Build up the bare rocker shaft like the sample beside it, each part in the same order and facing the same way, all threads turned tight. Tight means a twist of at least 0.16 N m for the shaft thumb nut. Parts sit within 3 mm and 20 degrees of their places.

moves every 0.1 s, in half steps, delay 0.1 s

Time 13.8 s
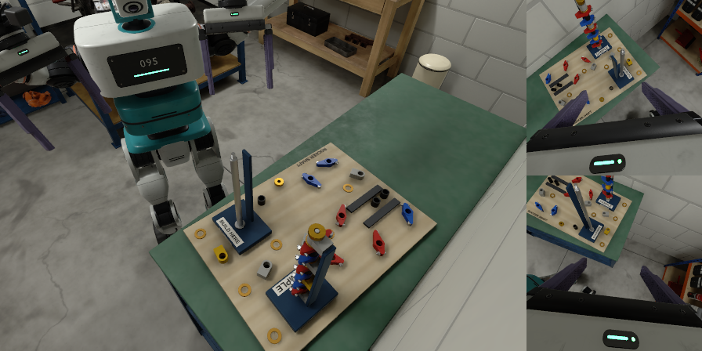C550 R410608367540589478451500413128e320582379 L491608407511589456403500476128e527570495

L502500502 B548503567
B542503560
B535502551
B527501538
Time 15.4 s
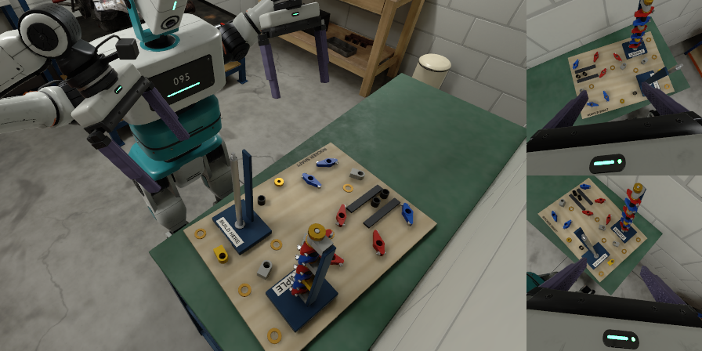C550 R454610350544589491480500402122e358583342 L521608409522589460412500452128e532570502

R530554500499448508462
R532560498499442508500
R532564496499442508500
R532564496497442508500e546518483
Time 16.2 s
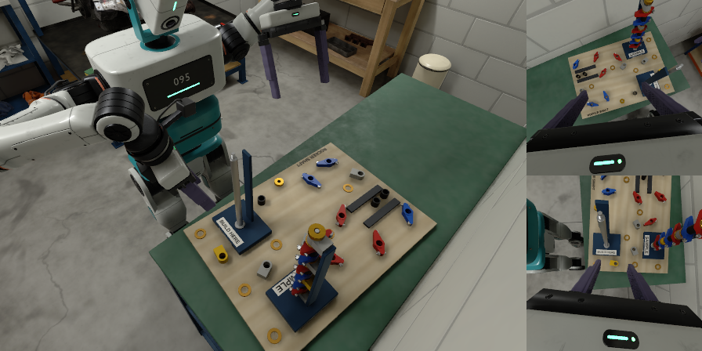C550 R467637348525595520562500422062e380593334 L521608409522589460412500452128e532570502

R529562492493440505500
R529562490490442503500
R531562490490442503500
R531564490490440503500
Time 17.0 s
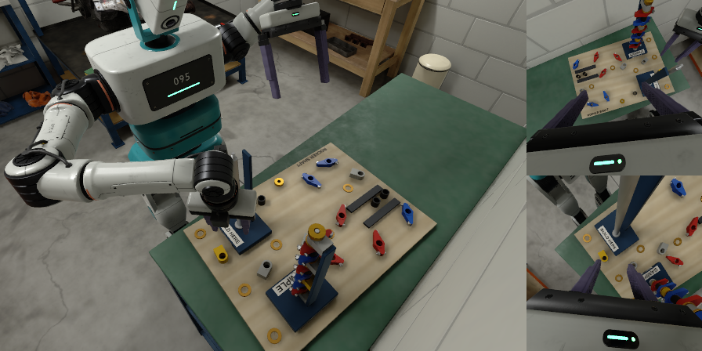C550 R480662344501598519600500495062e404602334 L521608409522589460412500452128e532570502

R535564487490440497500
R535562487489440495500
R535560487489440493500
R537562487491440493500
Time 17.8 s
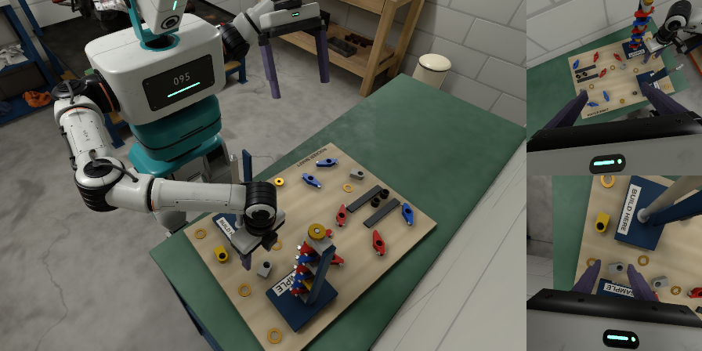C550 R495690338496600503566500575062e423616341 L521608409522589460412500452128e533570502

R521534493497466494500
R514520496497478496500
R506510499
hold
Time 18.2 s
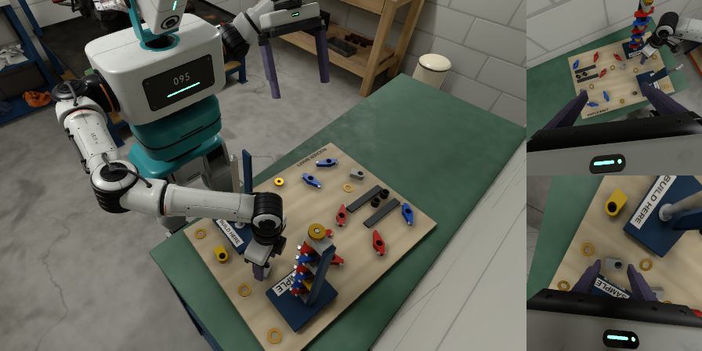C550 R500698337499600500544500590062e426620343 L521608409522589460412500452128e533570502

hold
hold
R502498500
hold
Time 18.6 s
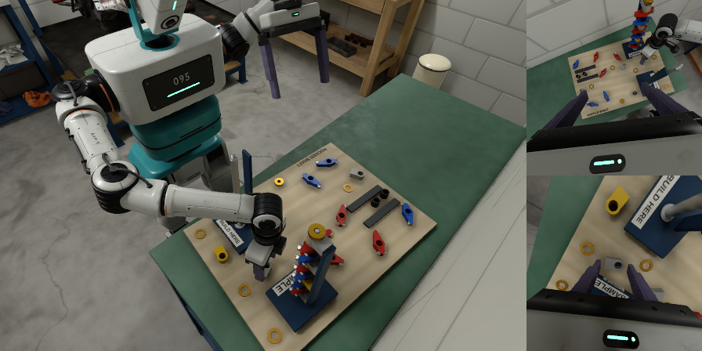C550 R500698337500600500543500590062e426620343 L521608409522589460412500452128e533570502

hold
hold
R502518500500496500500
R504534499500494500500
R504534499
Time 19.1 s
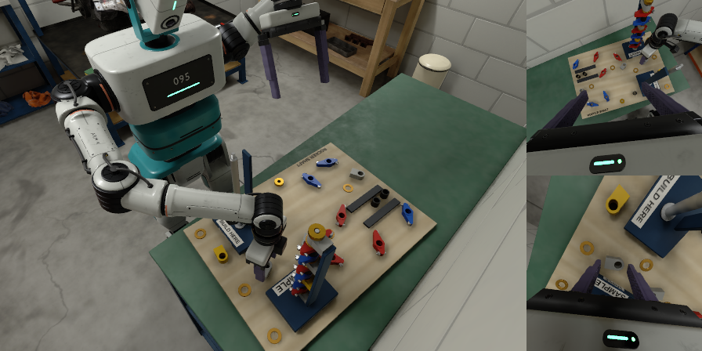C550 R500700337500600500542500591062e426621344 L521608409522589460412500452128e533570502

R502524500
R500518500
R500514500
R498514500
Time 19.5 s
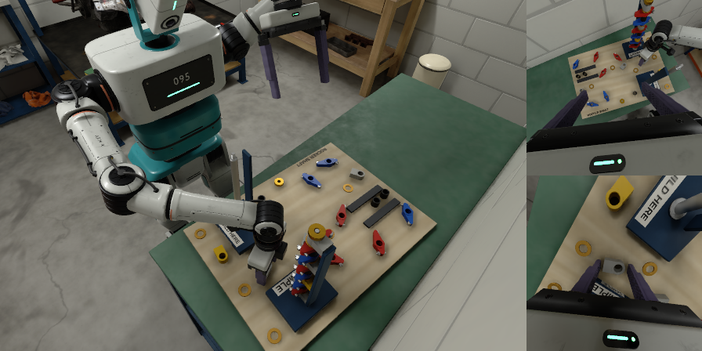C550 R501705337500600500541500591062e427624345 L521608409522589460412500452128e533570502

R498518500500500500500
hold
hold
R498510500
R498504500500500500460
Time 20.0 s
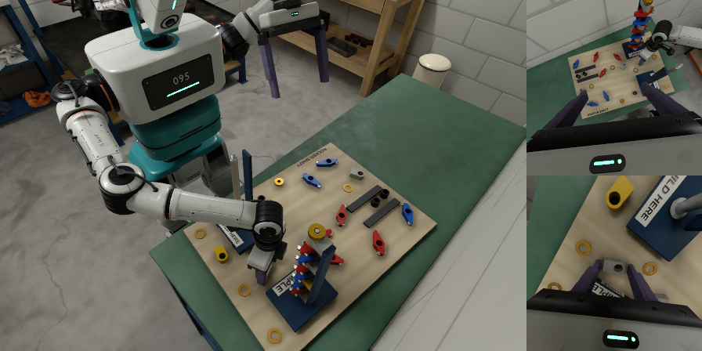C550 R501705337500600500541500591062e427624345 L521608409522589460412500452128e533570503

R498502500500500500460
R498502500500500500460
hold
hold
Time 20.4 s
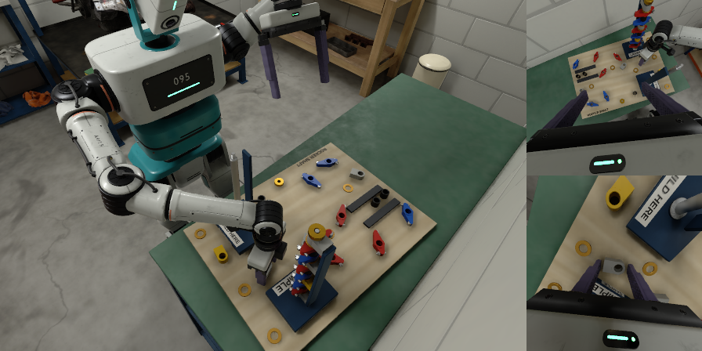C550 R501705336500600500541500591050e427624344 L521608409522589460412500452128e533570502

R500502502500500500490
R500500502500500500490
R500488502500500500490
R500472500500502500500
R498458498500516500500
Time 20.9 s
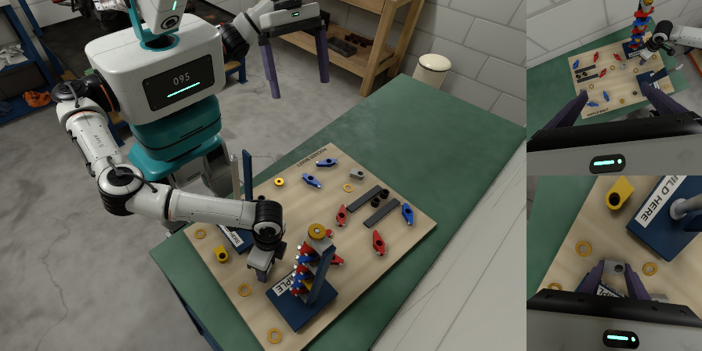C550 R500704337500600500541500591047e427623344 L521608409522589460412500452128e533570502

R492456499500534500500
R488472500500548500500
R488490500502556500500
R488500500502560500500
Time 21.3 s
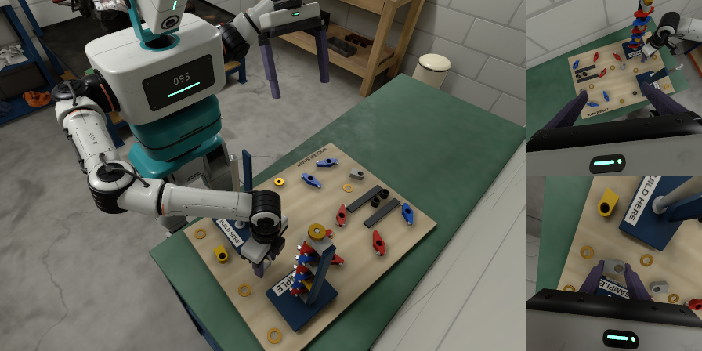C550 R499696337500600500564500576047e424619342 L521608409522589460412500452128e533570502

R488500498500560500500e489490491
R486500498500560502500
R486500498500562502500
R486500500500562500500
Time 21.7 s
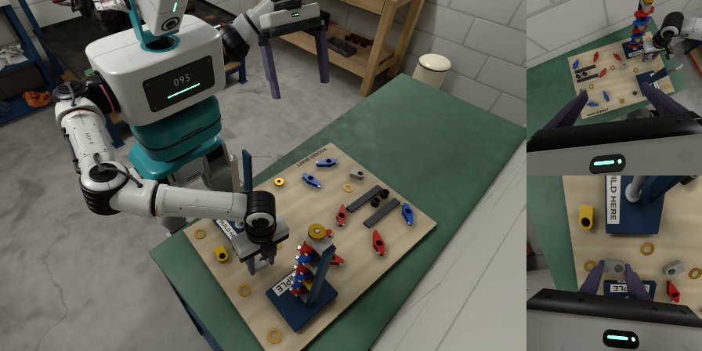C550 R496696336500600500589500545047e422618341 L521608409522589460412500452128e532570502

R486500500500560500500
R486500500500560500500
R486502498500560500500
R488502498500560500500
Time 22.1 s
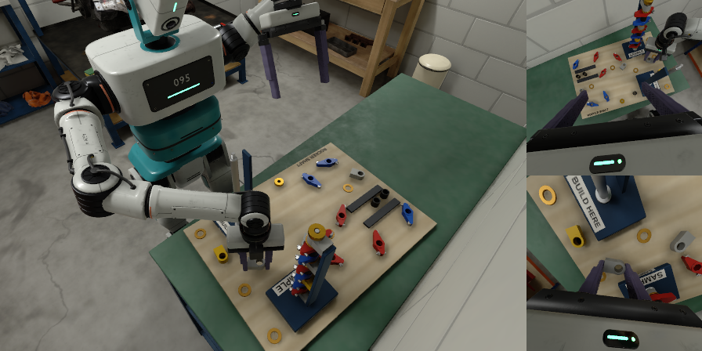C550 R493697336500600500600500501047e419617339 L521608409522589460412500452128e532570502

R488500498502560500500
R486500500500562500500
R486500500500562500500
R486500500500560500500
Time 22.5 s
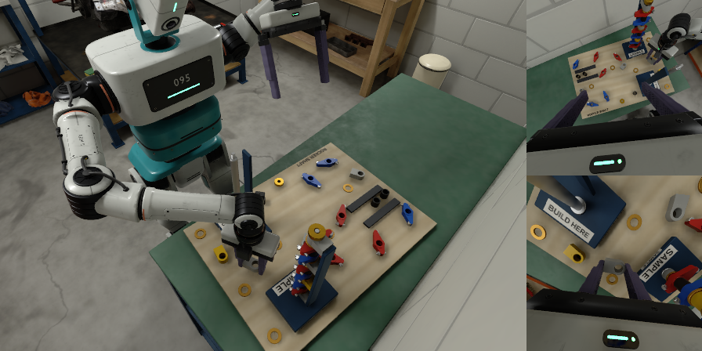C550 R490697336500600500590500456047e416617338 L521608409522589460412500452128e532570502

R488500498500560500500
R488500500500560500500
R486500500500562500500
R486502498500562500500
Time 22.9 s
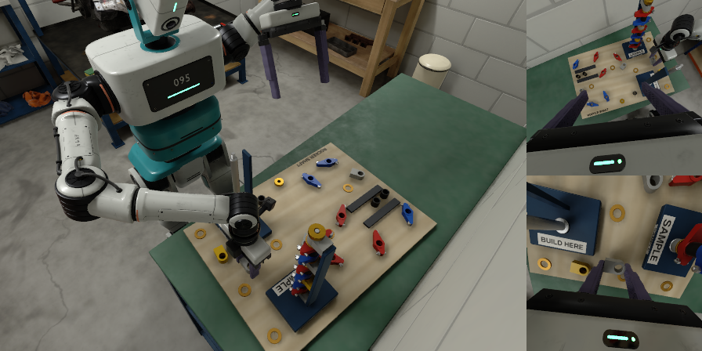C550 R487697336500600500561500421047e413616336 L521608409522589460412500452128e532570502

R486502498500560500500
R486500500500560500500e489490495
R486500500500560500500
R486500500500560500500
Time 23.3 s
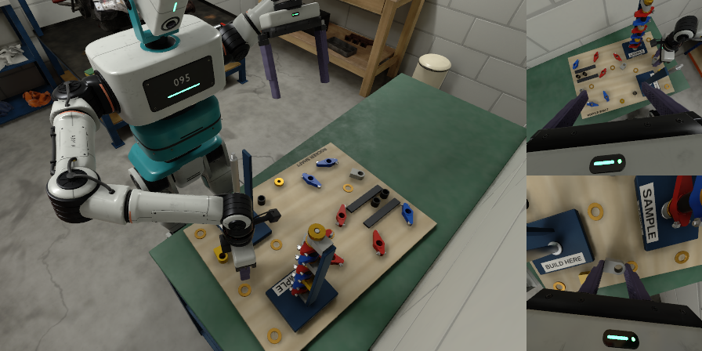C550 R484697335500600500519500402047e410615335 L521608409522589460412500452128e532570502

R486502500500560500500
R488500498500562500500
R488500498500562500500
R488500500500558500500
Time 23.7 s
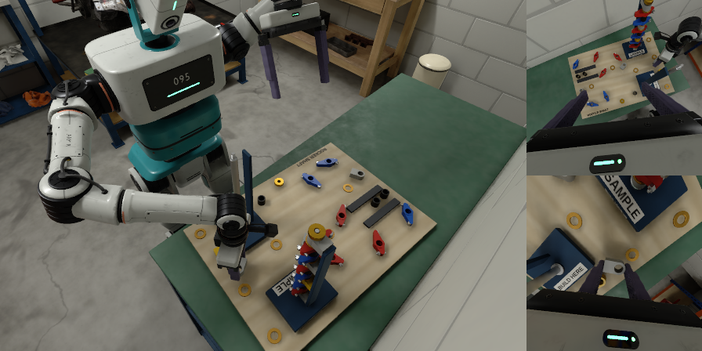C550 R481697335500600500474500404047e407615334 L521608409522589460412500452128e533570502

R488500500500552500500
R492500499500540500500
R496502499500526500500
R498514500
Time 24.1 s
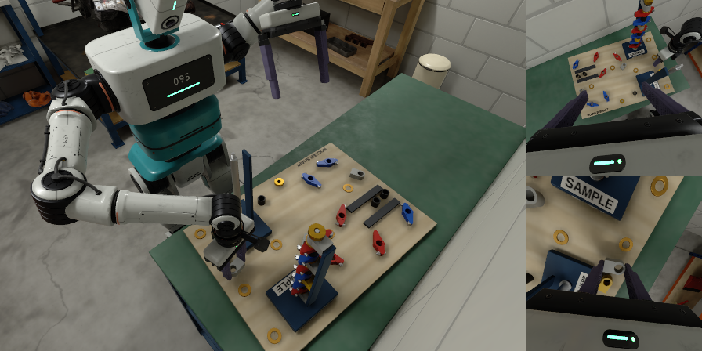C550 R479697335500600500439500420047e405614333 L521608409522589460412500452128e533570502

R498528500
R498532500500500500500
R500530500
R502520500
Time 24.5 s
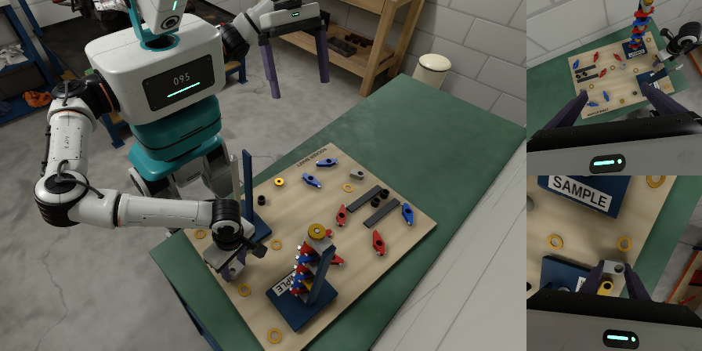C550 R478702335500600500435500424047e405617333 L521608409522589460412500452128e533570502

R500512500
hold
hold
hold
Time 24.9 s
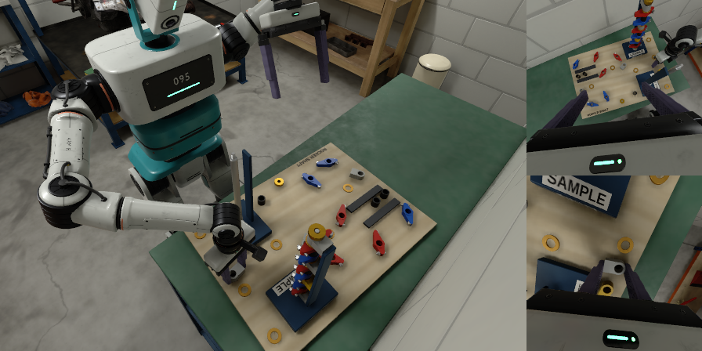C550 R478705335500600500435500424047e406618334 L521608409522589460412500452128e533570502

R500502500500500500513
hold
hold
hold
hold
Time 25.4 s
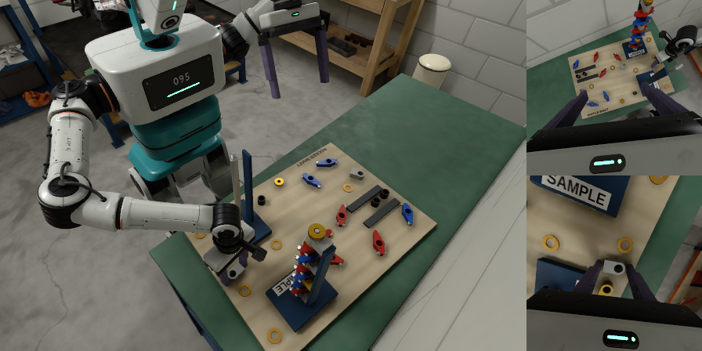C550 R478705335500600500435500424060e406618333 L521608409522589460412500452128e533570502

hold
R500494500
R500482500
R500468500497492496500
R500458498495480493500
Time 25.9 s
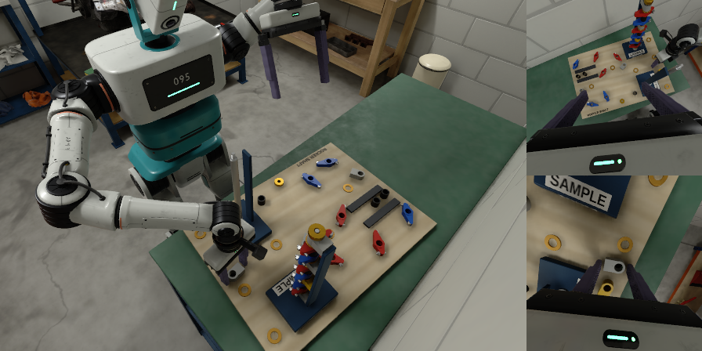C550 R478703335500600500436500423060e405617333 L521608409522589460412500452128e533570502

R501462494492466487486e469472492
R503480494489454481500
R505494495489450477500
R505498495493448477500
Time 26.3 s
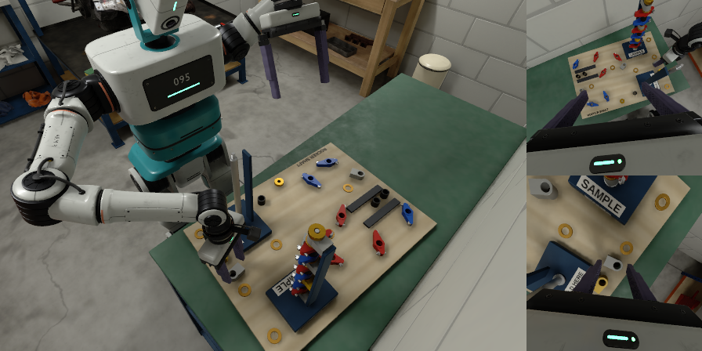C550 R479697334513599494460500408048e399613332 L521608409522589460412500452128e532570502

R504500497495448477500
R504500499497448476500
R504500501499446476500
R504498501501446476500
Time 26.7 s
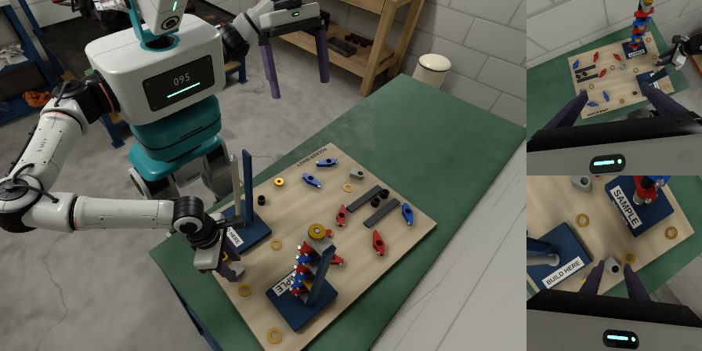C550 R480696334534594501504500400046e384617330 L521608409522589460412500452128e532570502

R502498502505448475500
R503496504507448475500
R501498506509446477500
R499498506511446478500
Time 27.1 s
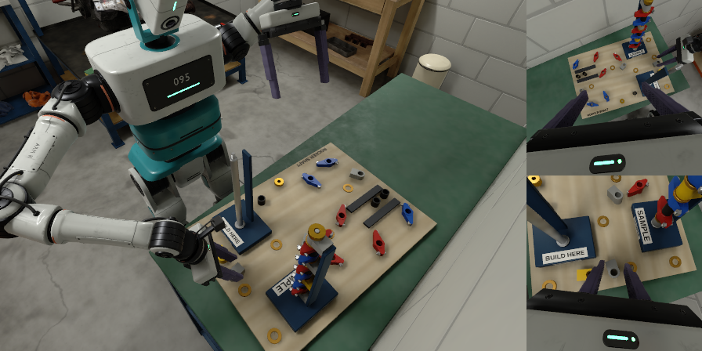C550 R480696334545587518538500407046e377622330 L521608409522589460412500452128e532570502

R497498506511448480500
R497496506513450480500
R497496506512458484500
R497498506509472491500
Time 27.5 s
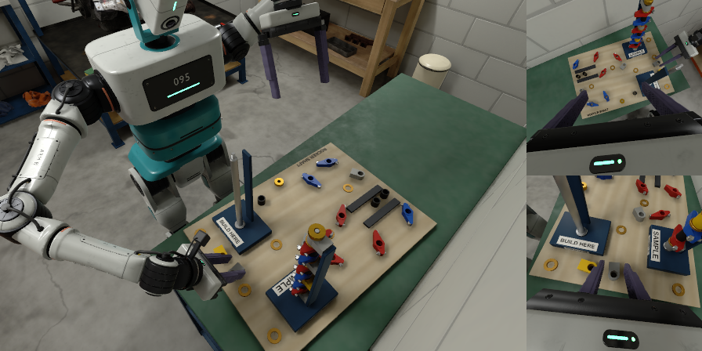C550 R480695335546577544569500428046e378629331 L521608409522589460412500452128e532570502

R499498504503484495500
hold
hold
R500502500500500500500
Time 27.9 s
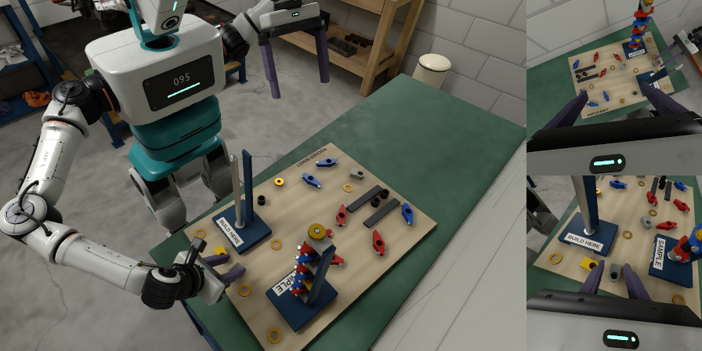C550 R479695336543574551576500435046e382632331 L521608409522589460412500452128e532570502

hold
R500500500
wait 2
R501514496500506500500
R503528492500510500500
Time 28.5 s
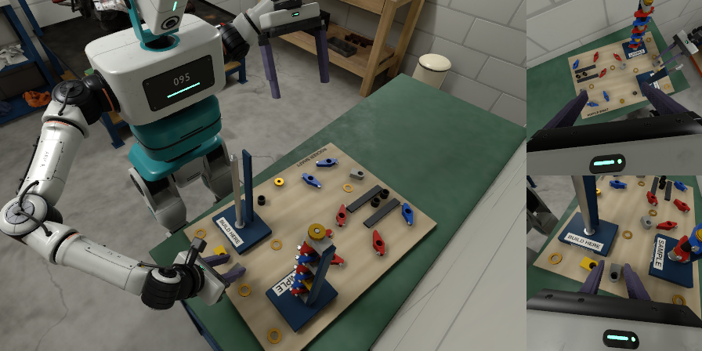C550 R479695336543574551576500435046e382632331 L521608409522589460412500452128e532570502

R501534494500508500500
R502530498
R500520502
R500510500500500500460
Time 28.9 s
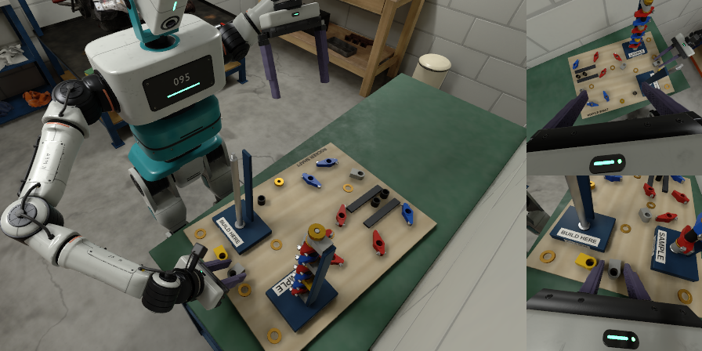C550 R480701335546574549573500431046e382635332 L521608409522589460412500452128e532570502

R500504500500500500460
R500502500500500500460
R500500500500500500460
R500500500500500500490
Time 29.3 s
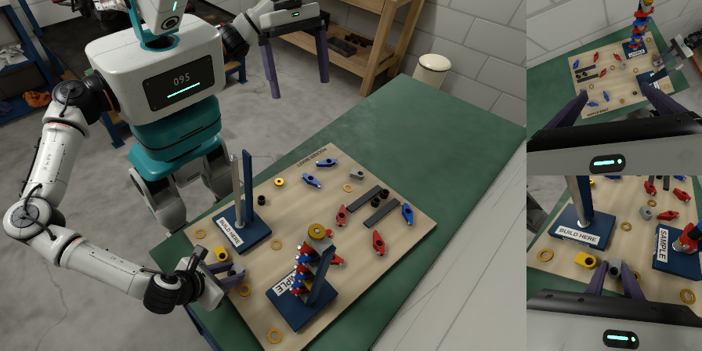C550 R480702335546574549573500431029e382635332 L521608409522589460412500452128e532570502

R500500500500500500490
R500498500500500500490
R500488500
R500470500e494482497
R500446502e487470496
